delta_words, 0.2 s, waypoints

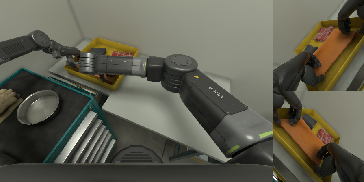R -159 487 414, 0 100 -2, 20 1 98, 28, tips 15 25 124, 21 68 125, 4 68 125, -12 68 122, -27 71 109. L -335 485 510, -1 100 -1, -68 -2 -73, 29, tips 15 -25 124, 21 -69 125, 4 -69 125, -13 -69 122, -28 -71 109. Base. Head 0 55. Camera 533, 0 83 56, 100 0 0

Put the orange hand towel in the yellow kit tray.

R near 2 close 1t500500500i500501500m500500500r500500500l500499500 L left 1 near 1 open 1t500500500i500500500m500499501r500500500l500500500 B500500500
